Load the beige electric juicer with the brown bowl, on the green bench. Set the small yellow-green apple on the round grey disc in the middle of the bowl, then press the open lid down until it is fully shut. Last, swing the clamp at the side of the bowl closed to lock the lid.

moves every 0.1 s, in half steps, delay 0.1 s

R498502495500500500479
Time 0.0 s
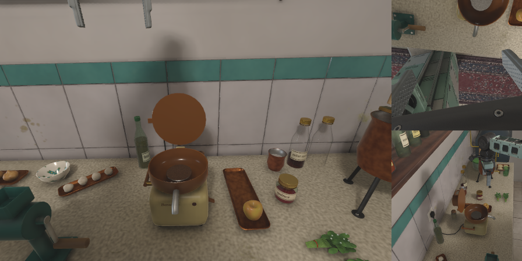C524 R463489345500600500594500535110e423439267

R510514495492498504500
R527534495482496508500
R546556496474494514500
R558568493467494516500
R560570494464494517500
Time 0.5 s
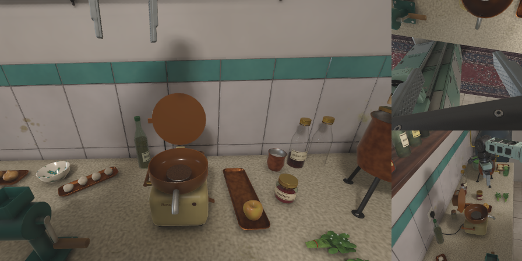C524 R469496345494599487592511537089e429441273

R562572495463494519500
R558568493466494517500
R554562492467494516500
R543548494474494512500
R531538496482496508500
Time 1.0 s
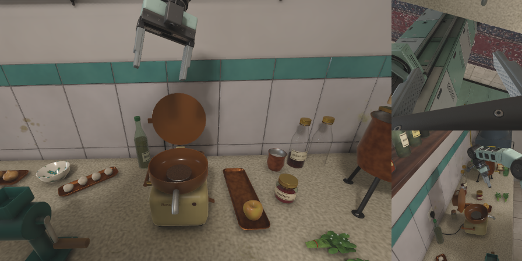C524 R484512345481589458587535534089e446453292

R517522493490498505500
R506510494495498502500
hold
hold
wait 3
R496500492
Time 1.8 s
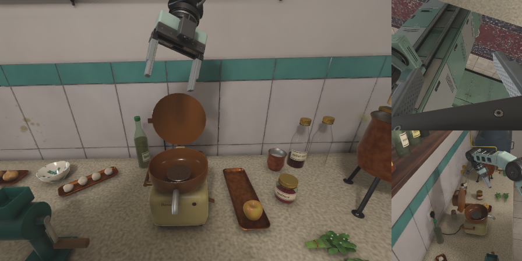C524 R487516345479585452585540534089e452460298

hold
hold
hold
R521528495508506496500
R546556497515512493500
R566578499522516491500
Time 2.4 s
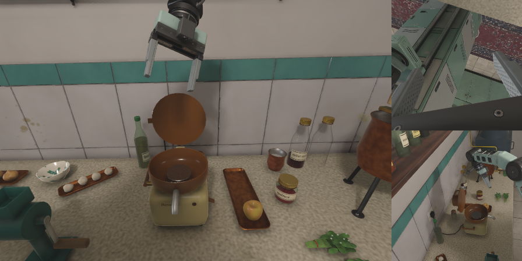C524 R488517344479586454586539533089e452459298

R574584501527516491500
R577590500527518491500
R578592501527518491500
R578590503527518489500
R578588501527518489500
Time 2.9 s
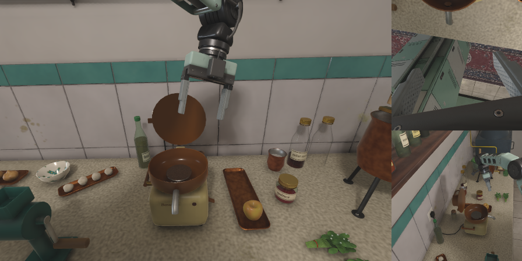C524 R506538345481595475593526527089e461463295

R578588501527518489500
R578588501527518489500
R578588503529518489500
R578586503527516489500
R575590504526516488500
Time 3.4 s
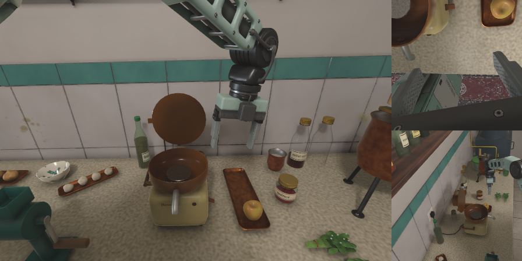C524 R526560347487599500598513516089e472470292

R571594504525516490500
R562600505522514491500
R553602506520512492500
R541606511515510493500
R533610510512508496500
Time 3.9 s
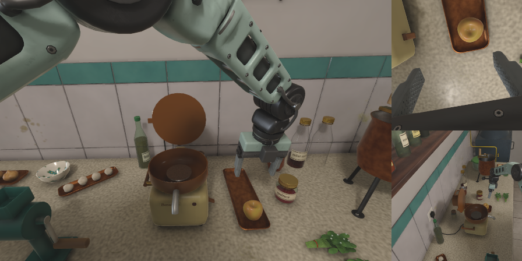C524 R542583349496598519600503506089e485484290

R519604511508504496500
R512592507505502498500
R504570506
R501552503
R497526501
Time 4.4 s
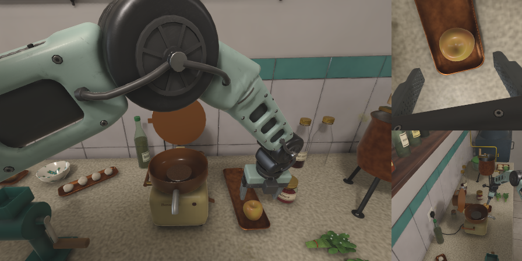C524 R548607351499597525600500502089e493500292

R498510499
hold
hold
hold
R499528504
R497556514
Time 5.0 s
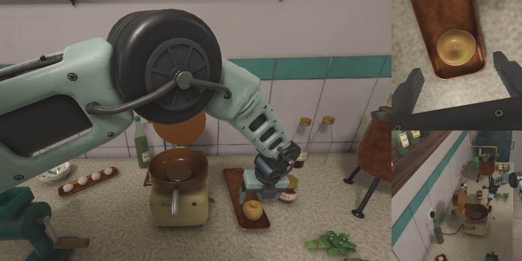C524 R548610352499597526600500502089e493503293

R495576519
R497572520
R499558515
R498540510
R499520502
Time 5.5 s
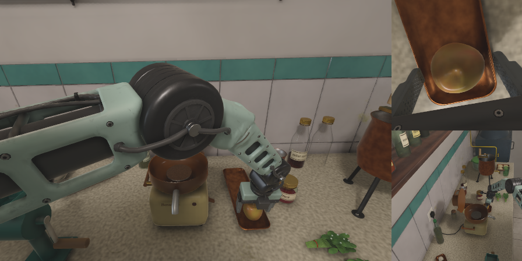C524 R548626357499597525600500502089e495516297

hold
hold
R499498497503500499468
R499500497
hold
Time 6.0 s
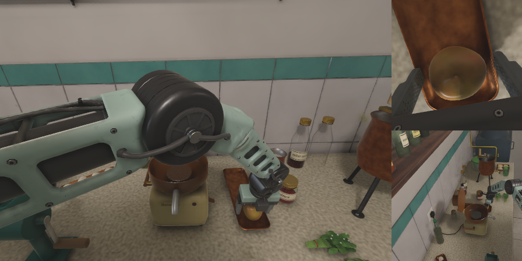C524 R547628357500597526600500502089e495519298

hold
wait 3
R498498495500500500496
hold
hold
R499500497
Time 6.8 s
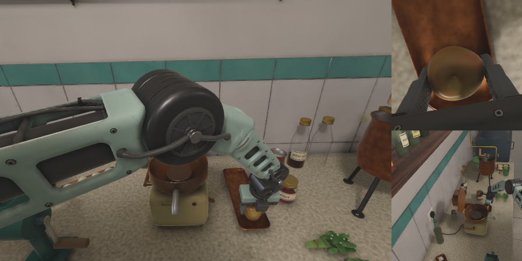C524 R547628357500596526600500502060e495518297

hold
R499480497
R499446497
R497412497
R491392497
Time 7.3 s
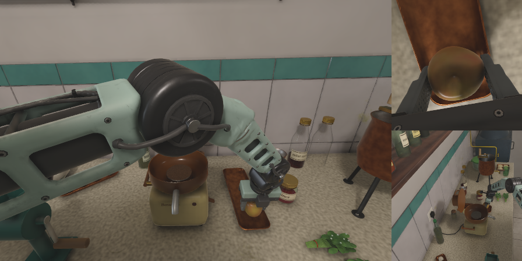C524 R547622358500596526600500502060e495515297

R484384498
R481380500
R477382500
R474382501
R461388503
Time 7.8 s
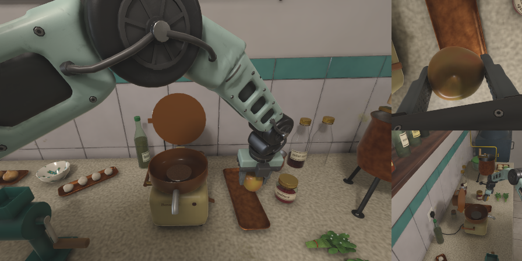C524 R543594358500596526600500502060e488493294

R445398506
R423416508
R404434512
R391458514
R384478515
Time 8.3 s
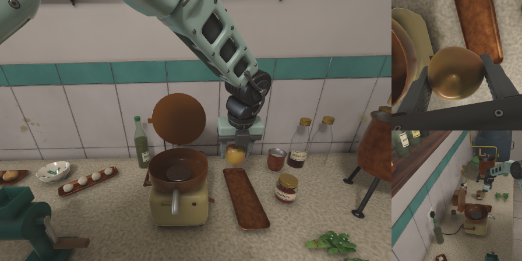C524 R526572361500596526600499502060e475473292

R382492515
R382498515
R382504515
R386516514
R404536512
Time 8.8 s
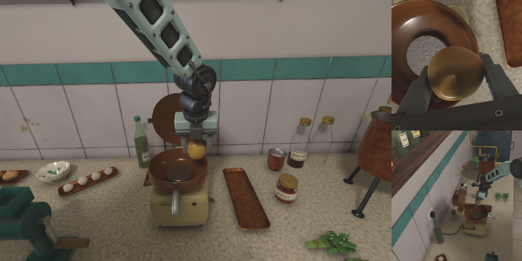C524 R498571365500596526600500502060e460461293

R431558507
R461564501
R482558498
R492538497
hold
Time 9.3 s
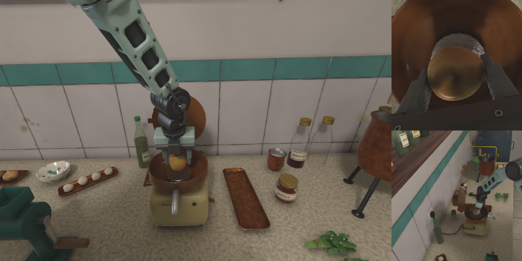C524 R485584367500597526600500502060e457463298

R499502496
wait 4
R501500496
hold
R501500496
hold
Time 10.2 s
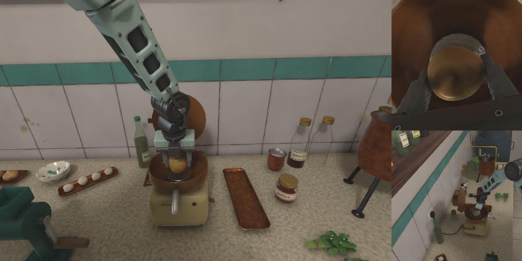C524 R485586367500596526600500502060e458464299

hold
R499502497
R496506499
R496508499
R496510499
R499512497
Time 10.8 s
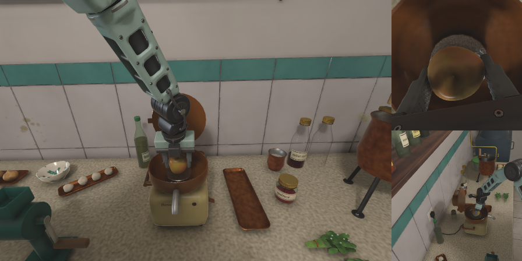C524 R485587368500596526600500502060e459465300

R499512497
R498500495
hold
hold
hold
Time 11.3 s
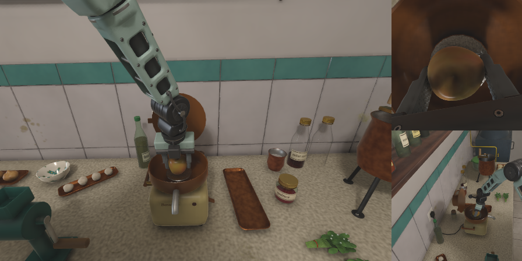C524 R485588368500596526600500502060e459465300

hold
hold
R499500496500500500526
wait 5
R499498496
R500478489
R500452483
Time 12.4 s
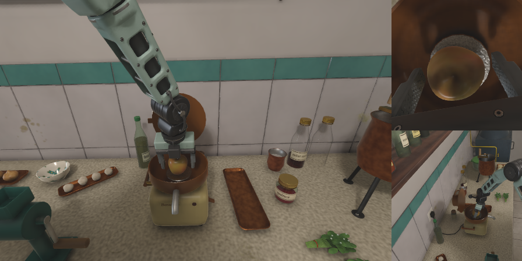C524 R485587368500597526600500502086e459465300

R500426477
R499414472
R499434478
R500468487
hold
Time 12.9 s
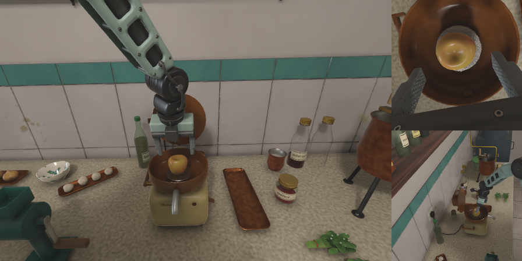C524 R485571363500596526600500502086e452456292

hold
hold
R489472513500500500460
R478444532502500501460
R470416549504500501460
R466412552504502501500
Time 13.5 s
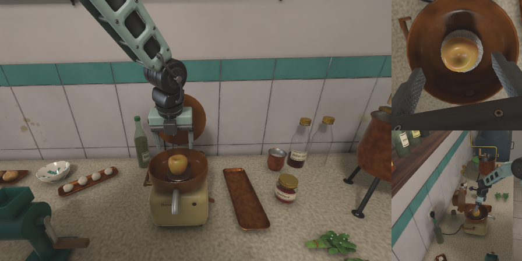C524 R483566367500596526600500502086e449454291

R465406555504502499460
R465406555504500499460
R467404556504500501460
R468408559504500501460
R470424570
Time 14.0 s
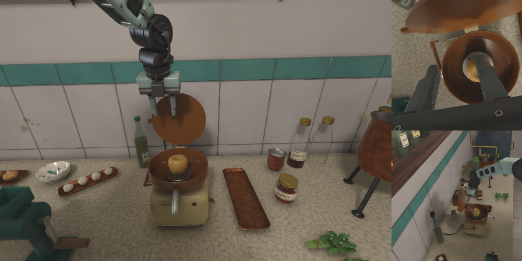C524 R475543381500596529600500501046e440450291

R478444579503500499472
R487474583
R492498574
R498528552
R499542527
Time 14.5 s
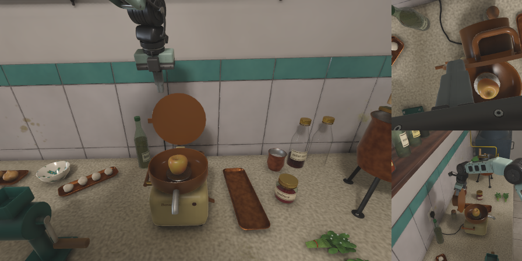C524 R471532400500595530600500501000e439456301

R500546500
R498536476
R501518451
R499504432
R500504406
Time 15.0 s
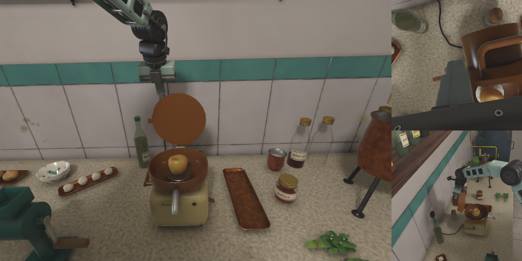C524 R471540401500595531600500501000e440457303

R500514387497500501500
R502528382495500502500
R502542384489500500500
R502558388483500500500
R502570394478500501500
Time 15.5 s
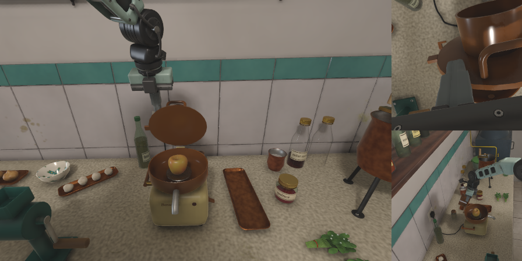C524 R471544378500596529600500501000e437448289

R502584407476500502500
R502594418475500499500
R500596434477500500500
R500592447478500501500
R501582462483500500500
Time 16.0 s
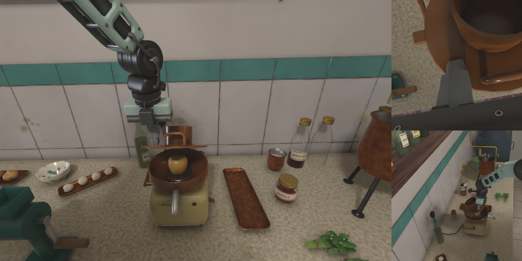C524 R471563358500599512600500501000e439450290

R499568472485500499500
R500550483489500500500
R500538487491500501500
R499528491
R501520492
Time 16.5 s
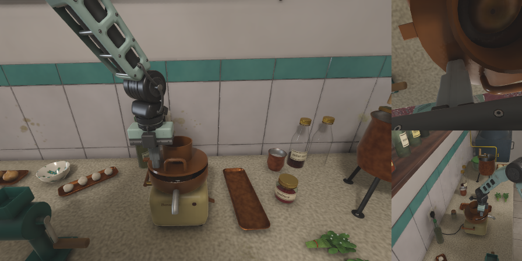C524 R471577354500600502600500501000e443455298

R500514494498500499500
R500512494
R500512494
R500512494
R500510494497500501500
